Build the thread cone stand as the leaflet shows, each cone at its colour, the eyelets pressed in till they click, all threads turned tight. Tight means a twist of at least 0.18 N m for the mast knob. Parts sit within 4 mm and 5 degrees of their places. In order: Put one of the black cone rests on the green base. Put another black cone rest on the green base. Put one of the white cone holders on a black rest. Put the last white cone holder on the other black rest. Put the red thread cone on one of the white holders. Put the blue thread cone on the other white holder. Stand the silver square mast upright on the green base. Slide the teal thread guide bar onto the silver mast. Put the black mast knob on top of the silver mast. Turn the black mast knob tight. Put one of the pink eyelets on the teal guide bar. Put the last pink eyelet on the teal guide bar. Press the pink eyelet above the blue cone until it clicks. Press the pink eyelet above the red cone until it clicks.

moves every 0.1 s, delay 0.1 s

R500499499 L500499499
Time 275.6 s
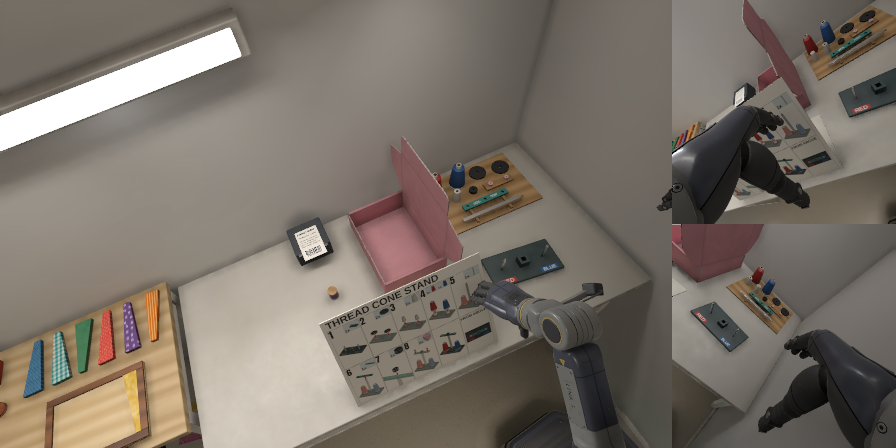C555 R658702364500600500450500586096t515488623i521606624m504606625r487607622l472604602e685715304 L560722330500600500550500413096t515512623i521394624m504394625r487393622l472396602e580717245

hold
Ri501500500r500489501l500498501 L500500499
Ri502500500m501500500r500458494l502476507
Ri502500500m502500500r502437467l506446496
Rm502500500r503450447l507439468
Rr502477457l505462455
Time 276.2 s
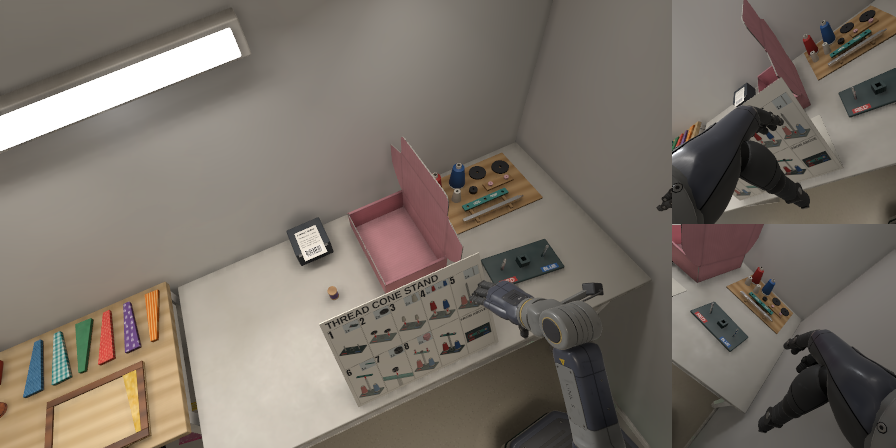C555 R658702364500600500450500586096t515488623i523605624m505606625r488550602l476562606e685715305 L560722330500600500550500413096t515512623i521394624m504394625r487393622l472396602e580717245

Rl501489465
Rl500500486
Rt500501500i501498501m500499500r500501495l500501493
Rt500509501i500488501m500491500 L496498496500501500500
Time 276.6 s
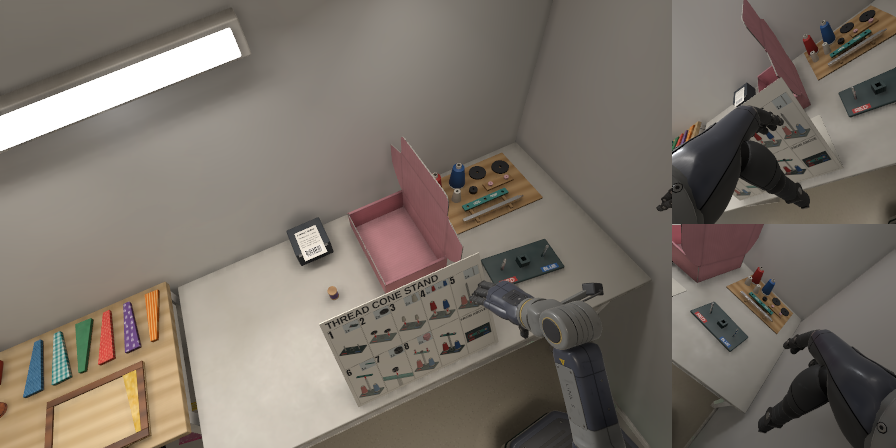C555 R658702364500600500450500586096t515488623i523606624m506606625r490539571l478538563e685715305 L560722330500600500550500413096t515512623i521394624m504394625r487393622l472396602e580717245

Rt500511501i500486501m500488500 L489496491500502500500
Rt500514501i500489500m500488500 L480494484500504500500
Rt500503501i500502500m500499500 L471491477500506500500
Rt500515501i500495501m500493500r500500498l501500499 L465489473500508500500
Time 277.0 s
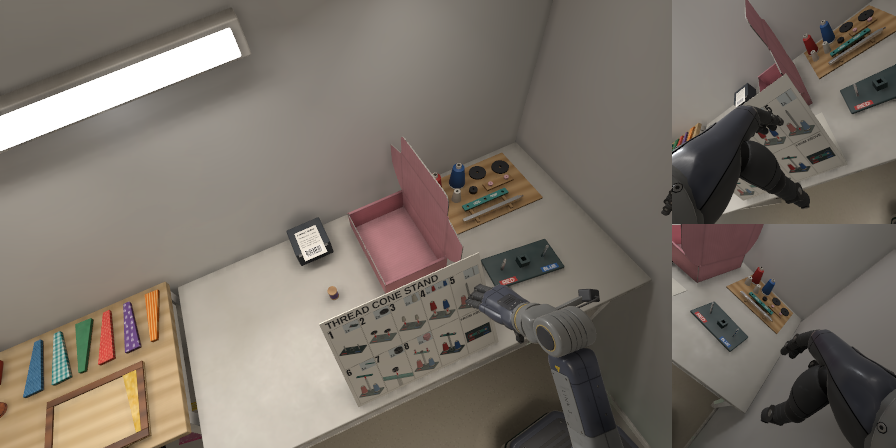C555 R658702364500600500450500586076t515501624i523591626m506594625r490540566l478539559e685715305 L554720325500600499546499411096t515512623i521394624m504394625r487393622l472396602e581718243

Rt500504500i500496500m500496500r500499500l501500500 L461488470500509500500
Rt500500499i500498499m500495500r500500501 L460488470500509500500
Rt500497499i500500499r500500501l500500501 L460488470500509500500
Rt501513499i500495500m500492499r500501499l500500499 L460488470500509500500
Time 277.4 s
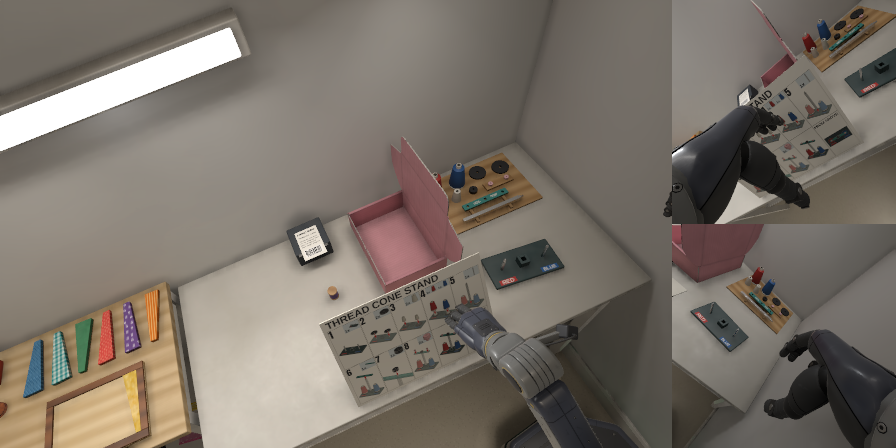C555 R658702364500600500450500586068t515506625i523589626m506590625r490540566l479539559e685715305 L541716312500600500535500406096t515512623i521394624m504394625r487393622l472396602e580718242

Rt500502500i500499500m500499500r500500499l500500501 L460488469500509500500
Rt500497500 L460488469500509500500
Rr500500501l500500501 L460488470500509500500
L464489473500508500500
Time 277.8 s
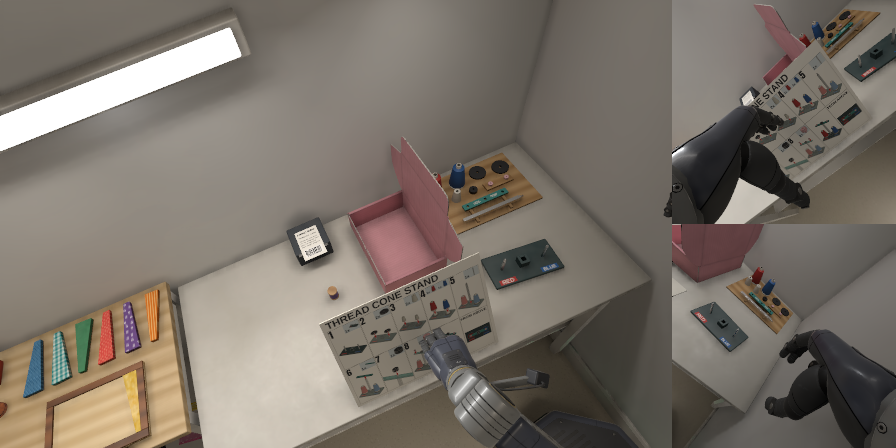C555 R658702364500600500450500586064t515509625i523588625m506587625r490540566l479539560e685715305 L525711297500600500522500402096t515512623i521394624m504394625r487393622l472396602e572716247

L471491478500507500500e470492500
L475492481499506501500e467494483
L479494483499504501500e470494477
L483495486500503500500e477494480
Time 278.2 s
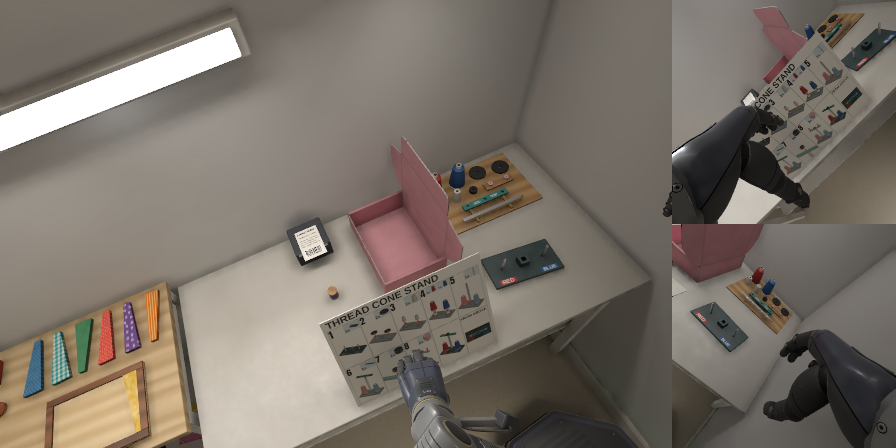C555 R658702364500600500450500586068t515505625i524588625m506588625r490540566l478539560e685715305 L512706286500600500511500401096t515512623i521394624m504394625r487393622l472396602e559713245

L490496491e486496488
R501500499 L497498496500501500500
hold
hold
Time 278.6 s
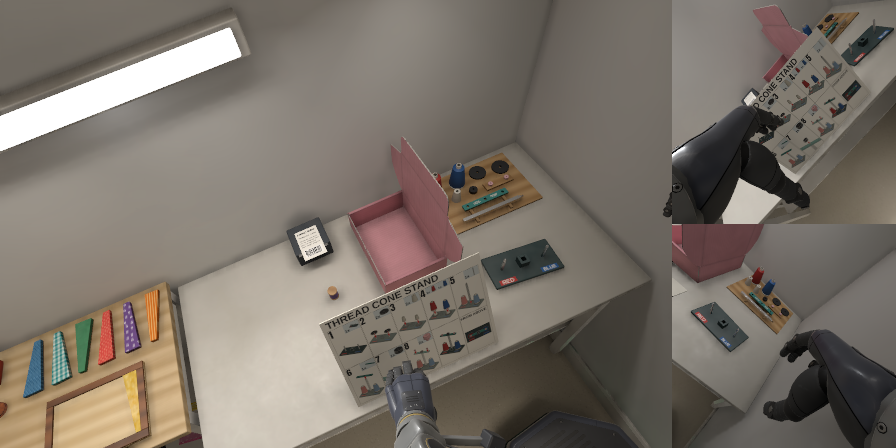C555 R658702364500600500450500586068t515505625i524588625m506588625r490540566l478539560e685715305 L508705282500600500507500400096t515512623i521394624m504394625r487393622l472396602e553711239

hold
hold
L500499498
R501499498 L501499498
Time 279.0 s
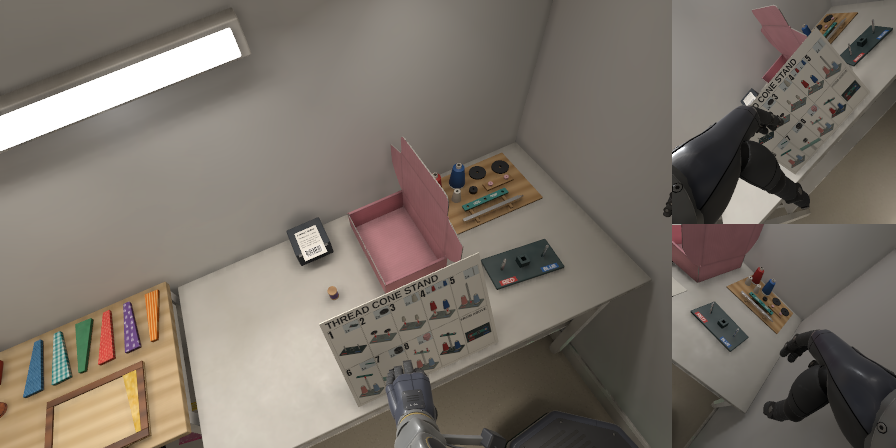C555 R658702364500600500450500586068t515505625i524588625m506588625r490540566l478539560e685715304 L508705282500600500507500400096t515512623i521394624m504394625r487393622l472396602e553711239

L501499498
hold
hold
hold
B503502501
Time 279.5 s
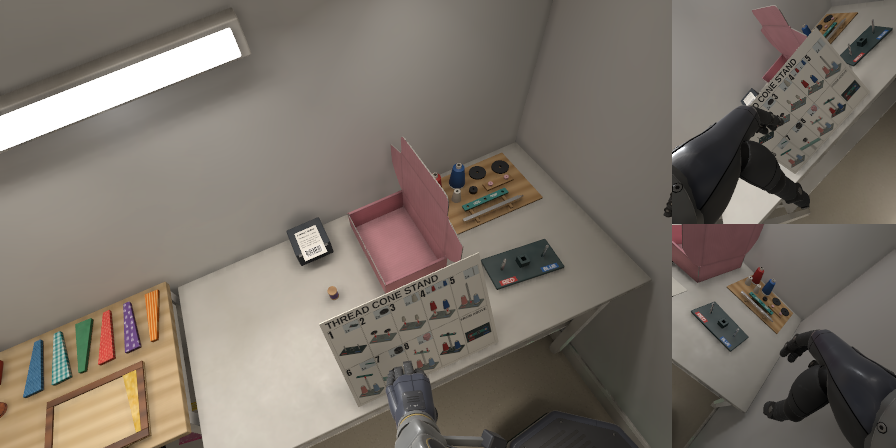C555 R658702364500600500450500586068t515505625i524588625m506588625r490540566l478539560e685715304 L508705281500600500507500400096t515512623i521394624m504394625r487393622l472396602e553711238

B510508502
B519515503
B527521504
B535527506
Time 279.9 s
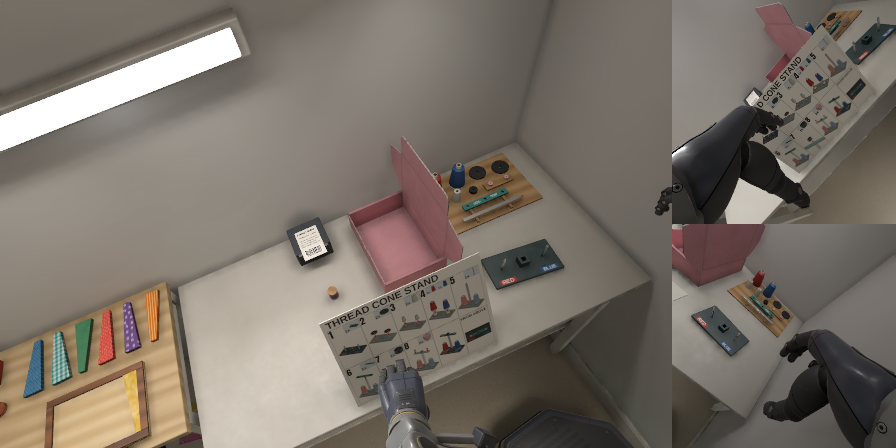C555 R652702366499600500449500586068t515505625i524588625m506588625r490540566l478539560e680715307 L503704283499600500508500400096t515512623i521394624m504394625r487393622l472396602e548711240

B541533508
R498500500 B546537509
B550539509
B552540509
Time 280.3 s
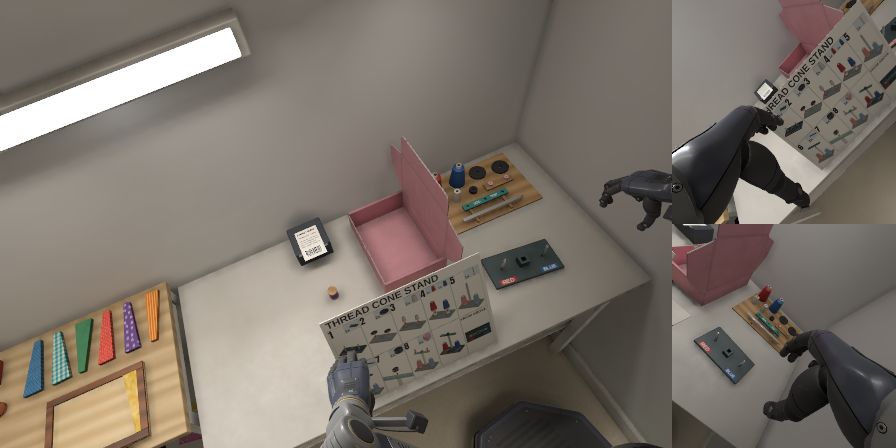C555 R625702376500600500447500585068t515505625i524588625m506588625r490540566l478539560e658715316 L478705288500600500511500401096t515512623i521394624m504394625r487393622l472396602e528711246

B552540509
B550540509
B548538509
B544534508
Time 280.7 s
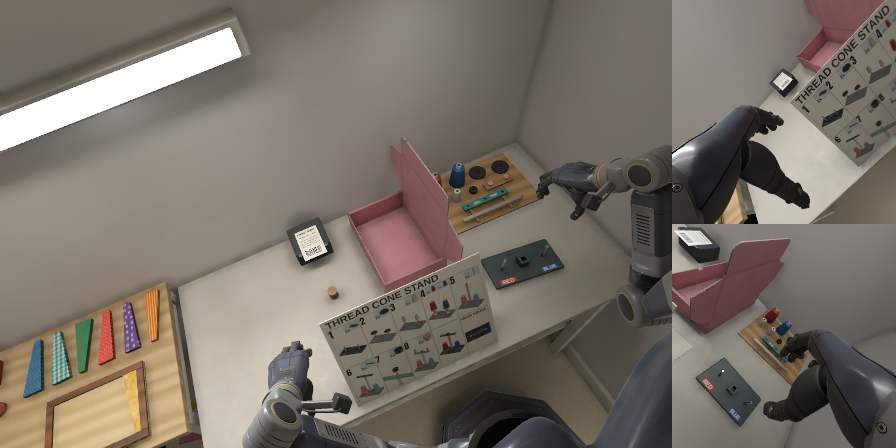C555 R595702386500600500445500583068t515505625i524588625m506588625r490540566l478539560e629715327 L450705295500600500513500401096t515512623i521394624m504394625r487393622l472396602e501711253

B538530507
B531525505
B523519504
B515511503
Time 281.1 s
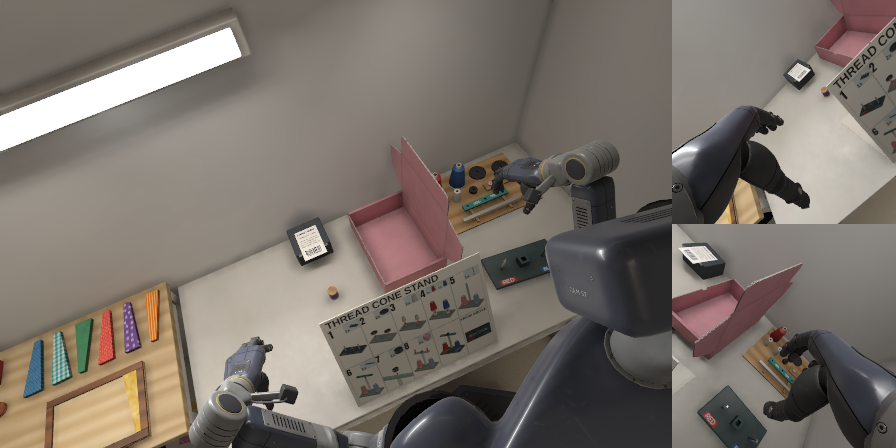C555 R573702392500600500443500582068t515505625i524588625m506588625r490540566l478539560e607715334 L430705298500600500515500401096t515512623i521394624m504394625r487393622l472396602e481711258

B507505501
hold
hold
hold
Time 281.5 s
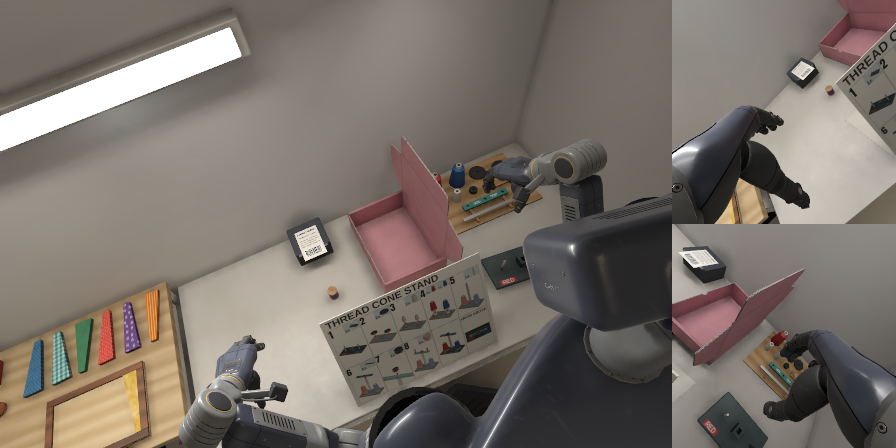C555 R570702393500600500443500582068t515505625i524588625m506588625r490540566l478539560e602715336 L428705299500600500515500401096t515512623i521394624m504394625r487393622l472396602e476711260

hold
hold
hold
R501500502
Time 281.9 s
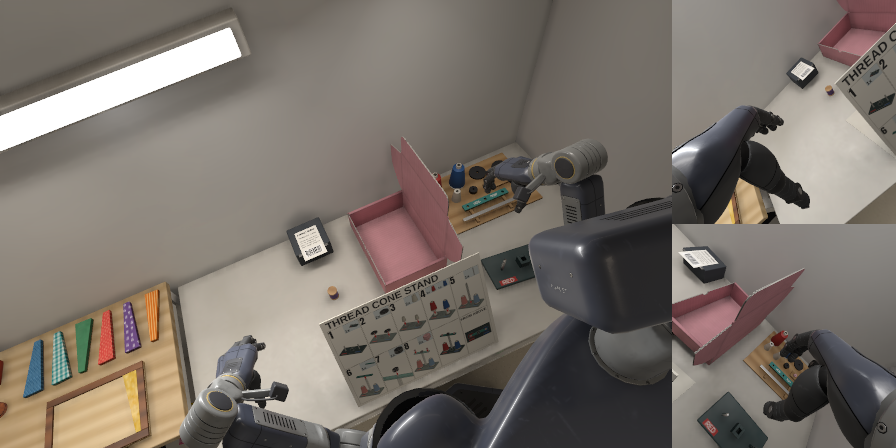C555 R570702393500600500443500582068t515505625i524588625m506588625r490540566l478539560e602715336 L428705299500600500515500401096t515512623i521394624m504394625r487393622l472396602e476711260

R502501506500501501500
R501502513
R500503520499502501500
R500505526498503501500e508494515
